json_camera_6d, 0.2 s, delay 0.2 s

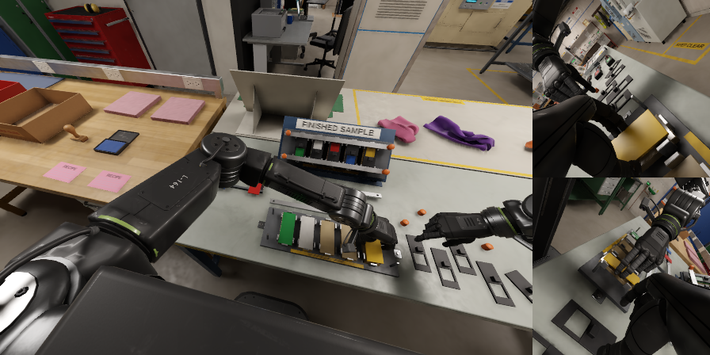R 441 169 474, 0 62 79, -98 -15 12, 37, tips 13 6 105, 13 74 106, 5 37 63, -8 34 56, -18 32 50. L 302 185 503, 18 59 79, -96 -7 27, 35, tips 12 -14 104, 20 -62 105, 5 -62 105, -9 -36 47, -18 -35 43. Base. Camera 1426, 0 -62 -79
{"right": {"position": [0.441, 0.169, 0.474], "rotation": [-0.192, 0.773, -0.604, -0.981, -0.151, 0.119], "gripper": 0.037, "thumb": [0.013, 0.006, 0.105], "index": [0.013, 0.074, 0.106], "middle": [0.005, 0.037, 0.063], "ring": [-0.008, 0.034, 0.056], "little": [-0.018, 0.032, 0.050]}, "left": {"position": [0.302, 0.185, 0.503], "rotation": [-0.215, 0.806, -0.552, -0.960, -0.071, 0.271], "gripper": 0.035, "thumb": [0.012, -0.014, 0.104], "index": [0.020, -0.062, 0.105], "middle": [0.005, -0.062, 0.105], "ring": [-0.009, -0.036, 0.047], "little": [-0.018, -0.035, 0.043]}, "base": [0.000, 0.000, 0.000]}

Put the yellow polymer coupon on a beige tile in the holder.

{"right": {"position": [0.440, 0.178, 0.486], "rotation": [-0.192, 0.774, -0.603, -0.981, -0.150, 0.121], "gripper": 0.016, "thumb": [0.013, 0.019, 0.104], "index": [0.013, 0.060, 0.106], "middle": [0.005, 0.036, 0.063], "ring": [-0.008, 0.034, 0.056], "little": [-0.018, 0.033, 0.050]}, "left": {"position": [0.296, 0.191, 0.504], "rotation": [-0.208, 0.812, -0.545, -0.965, -0.078, 0.251], "gripper": 0.020, "thumb": [0.014, -0.030, 0.101], "index": [0.019, -0.055, 0.104], "middle": [0.005, -0.055, 0.103], "ring": [-0.009, -0.036, 0.047], "little": [-0.018, -0.035, 0.043]}, "base": [0.000, 0.000, 0.000]}
